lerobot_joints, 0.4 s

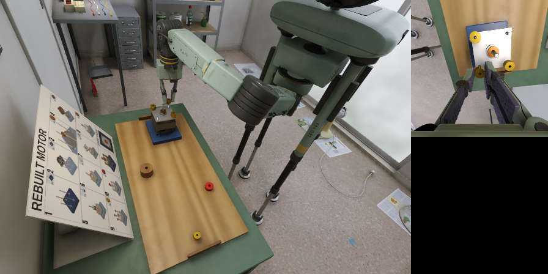R joints -10 112 78 108 66 94 -162, 520 -334 159, 0 0 -100, 88 -48 0, 19. Torso joints 570. Base. Camera 975 207 646, -58 -42 -69, -68 72 14
{"j1.pos": -10.0, "j2.pos": 111.8, "j3.pos": 78.5, "j4.pos": 108.3, "j5.pos": 65.8, "j6.pos": 93.6, "j7.pos": -162.4, "grip.pos": 16, "t1.pos": 570.0, "forward.pos": 0.0, "left.pos": 0.0, "turn_left.pos": 0.0}

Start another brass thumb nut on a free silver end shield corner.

{"j1.pos": -9.9, "j2.pos": 111.7, "j3.pos": 78.8, "j4.pos": 108.6, "j5.pos": 66.1, "j6.pos": 93.3, "j7.pos": -162.4, "grip.pos": 11, "t1.pos": 570.1, "forward.pos": -0.2, "left.pos": -0.1, "turn_left.pos": 0.0}
